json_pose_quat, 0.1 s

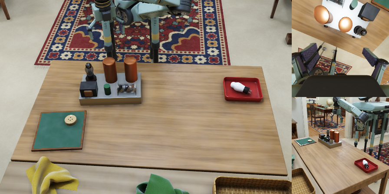R 528 -95 246, 0 0 -100, 30 -95 0, 120. Base. Camera 1691 27 1081, -69 2 -73, 6 100 -3
{"arm": {"position": [0.528, -0.095, 0.246], "rotation": [0.002, 0.988, 0.152, -0.001], "gripper": 0.120}, "base": [0.000, 0.000, 0.000]}

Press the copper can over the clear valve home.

{"done": true}
